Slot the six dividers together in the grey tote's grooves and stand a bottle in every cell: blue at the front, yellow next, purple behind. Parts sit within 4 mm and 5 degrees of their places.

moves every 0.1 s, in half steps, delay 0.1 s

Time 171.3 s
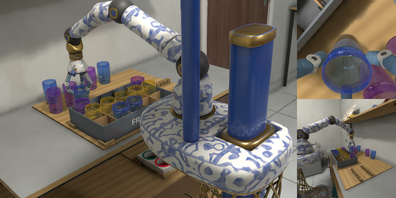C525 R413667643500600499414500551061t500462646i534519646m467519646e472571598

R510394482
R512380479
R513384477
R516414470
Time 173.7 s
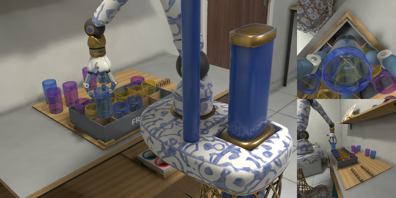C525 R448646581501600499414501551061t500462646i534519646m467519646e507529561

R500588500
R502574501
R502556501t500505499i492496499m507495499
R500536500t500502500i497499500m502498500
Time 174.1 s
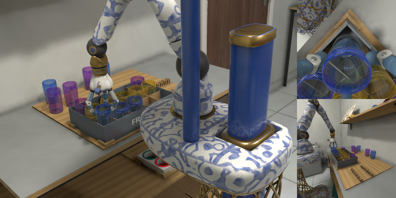C525 R448664581501600499414501551061t500462646i534519646m467519646e494535566

R500522500t500499500i501500500m499500500
R501510498t500499500i501500500m499501500
Rt500498500i502501500m499501500
R500500500t500498500i502501500m498501500
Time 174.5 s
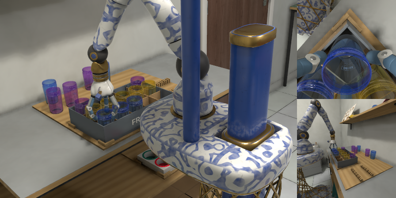C525 R448668581501600499414501551064t500460646i535520646m465520646e490537568

Rt500497500i503502500m498502500
Rm498502500
Rt500498500i501501500m499501500
R500496500
R500482500
R500466500500502500500m499500500
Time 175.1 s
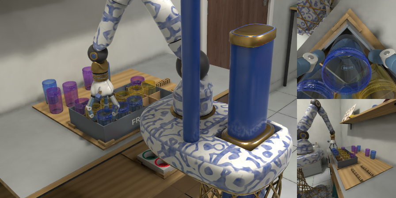C525 R448667581501600499414501551070t500457646i537521646m463521646e491537568

R498450503499506502500i501500500
R489442512497508505500t500497500i503502500m497502500
R466458533496512509500t500492500i507504500m493504500
R442482555496514509500t500489500i509505500m491506500
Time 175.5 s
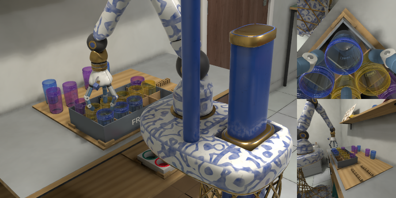C525 R446657583497600498416499555073t500455646i539522646m461522646e498533566

R422498573496516509500t500492500i507504500
R411500582495518511500
R409502586496520514500m498501500
R406502586497520515500
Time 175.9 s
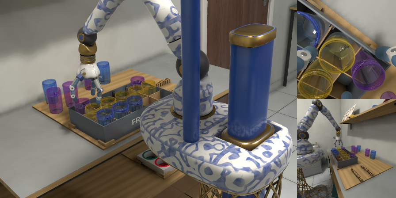C525 R429656598490599495424496565091t500446646i546527646m454527646e491538574

R406504586499520516500
R406504586499520516500
R408504587499520516500
R408504587499520516500
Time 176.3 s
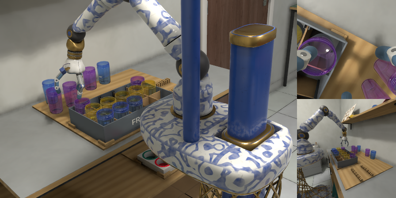C525 R408657616480598495436491576092t500446646i546527646m453527646e481549584

R406506586499520516500
R407506584502520516500
R412506581502518516500
R419504573502516516500
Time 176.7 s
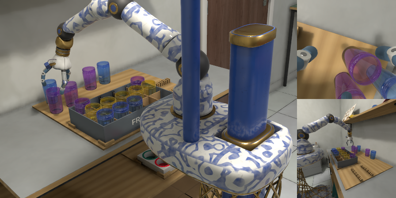C525 R388658634470595497448486584092t500446646i546527646m453527646e472566593

R440504554502512511500
R462504532503508507500
R480500515
R494500506501502503500
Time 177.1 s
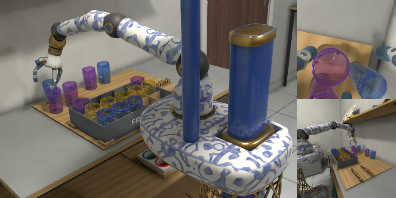C525 R377658644464593500456483588092t500446646i546527646m453527646e465584599

hold
R500500500
hold
R500502500
R501510498
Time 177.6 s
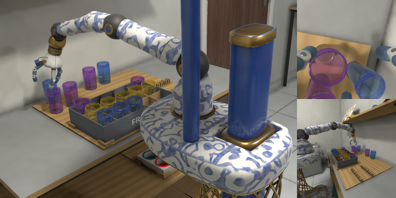C525 R376658645463593500456482588092t500446646i546527646m453527646e465585599

R502520497
R503530499
R502534501t500503500i497499500m503498500
R500530500t500509500i492496500m507496500
